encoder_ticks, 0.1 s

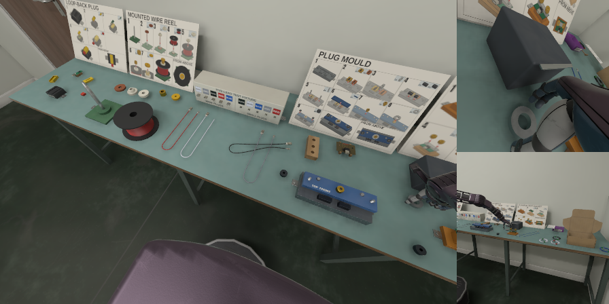R joints 73 56 -108 62 51 -50 93, 540 -488 21, 0 0 -100, 50 -86 0, 57, tips 13 4 105, 20 74 106, 5 74 105, -8 33 56, -18 33 50. Torso joints 692. Base. Camera 116 25 601, 50 22 -83, 40 -92 0
2879,2681,822,2751,2630,1476,3112,57,13,4,105,20,74,106,5,74,105,-8,33,56,-18,33,50,692,0,0,2048

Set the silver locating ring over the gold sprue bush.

2864,2670,824,2730,2628,1490,3115,57,13,4,104,20,74,106,5,74,105,-8,33,55,-18,32,50,692,0,0,2048
